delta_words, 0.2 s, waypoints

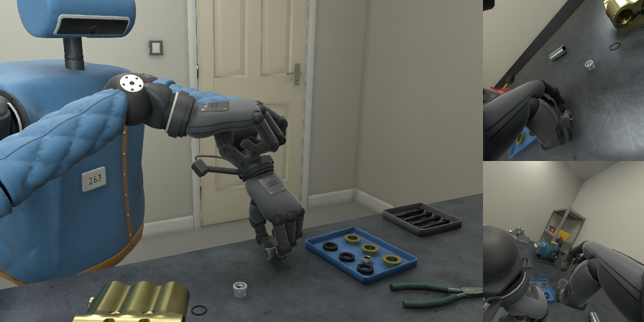R 41 179 657, 56 80 20, 83 -55 -11, 6, tips 17 30 108, 25 62 109, 6 44 75, -13 40 66. L 59 357 687, 10 99 3, -55 3 83, 5, tips 18 -29 108, 25 -56 109, 6 -45 63, -14 -43 56. Camera 365, 0 27 96, 100 0 0

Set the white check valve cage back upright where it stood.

R down 1 near 1 close 1t500499500i500500500m500500500r500501499 L left 2 tipaway 3 tipright 6 close 5t503490495i499509495m500500500r500500500
